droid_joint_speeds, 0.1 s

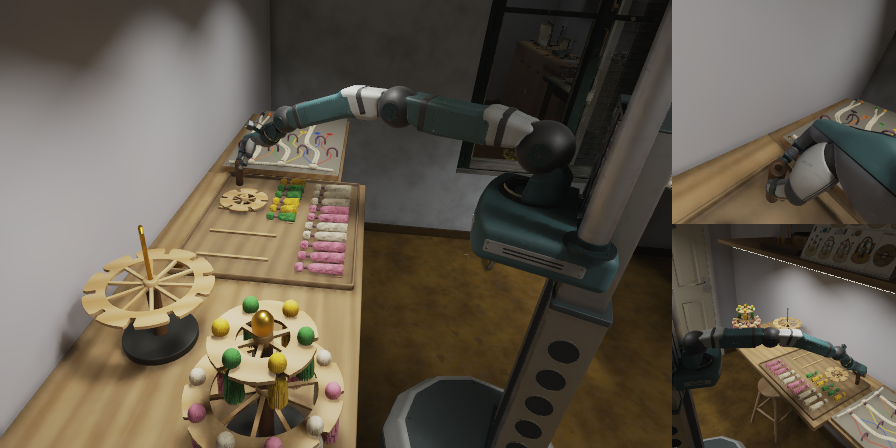R joints 6 81 32 20 44, 900 -49 79, 32 39 -86, 77 -64 0, 9, tips 15 29 125, 15 62 125, 7 43 72. Torso joints 708. Base. Camera 67 991 658, 36 -78 -51, -89 -45 6

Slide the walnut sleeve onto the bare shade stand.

[0.00, 0.00, 0.00, 0.00, 0.00, 1.00, 0.001, 0.015, -0.003, 0.004, -0.022, -0.005, 0.000, 0.001, -0.019, 0.000, 0.000, 0.000, 0.00]
